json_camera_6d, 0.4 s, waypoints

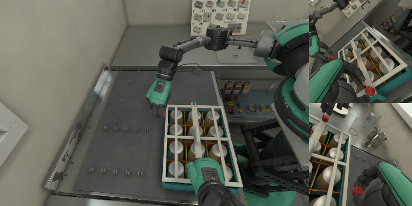R 29 37 625, 5 66 75, -47 67 -57, 12, tips 15 33 124, 24 61 125, 6 59 126, -10 41 57, -22 42 51. L 138 217 435, 5 63 77, -9 77 -63, 29, tips 15 -25 124, 23 -69 125, 6 -68 125, -10 -40 66, -22 -39 59. Base. Camera 624, -7 -66 -74
{"right": {"position": [0.029, 0.037, 0.625], "rotation": [0.880, 0.327, -0.345, -0.473, 0.674, -0.568], "gripper": 0.012, "thumb": [0.015, 0.033, 0.124], "index": [0.024, 0.061, 0.125], "middle": [0.006, 0.059, 0.126], "ring": [-0.010, 0.041, 0.057], "little": [-0.022, 0.042, 0.051]}, "left": {"position": [0.138, 0.217, 0.435], "rotation": [0.995, 0.035, -0.093, -0.086, 0.774, -0.627], "gripper": 0.029, "thumb": [0.015, -0.025, 0.124], "index": [0.023, -0.069, 0.125], "middle": [0.006, -0.068, 0.125], "ring": [-0.010, -0.040, 0.066], "little": [-0.022, -0.039, 0.059]}, "base": [0.000, 0.000, 0.000]}

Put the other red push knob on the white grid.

{"right": {"position": [0.117, -0.009, 0.639], "rotation": [0.996, 0.007, -0.090, -0.065, 0.746, -0.663], "gripper": 0.000, "thumb": [0.016, 0.051, 0.118], "index": [0.022, 0.052, 0.123], "middle": [0.006, 0.051, 0.121], "ring": [-0.010, 0.043, 0.056], "little": [-0.021, 0.041, 0.051]}, "left": {"position": [0.137, 0.208, 0.426], "rotation": [0.995, 0.035, -0.093, -0.086, 0.774, -0.627], "gripper": 0.030, "thumb": [0.015, -0.025, 0.125], "index": [0.023, -0.069, 0.125], "middle": [0.006, -0.068, 0.125], "ring": [-0.010, -0.040, 0.065], "little": [-0.021, -0.039, 0.059]}, "base": [0.000, 0.000, 0.000]}
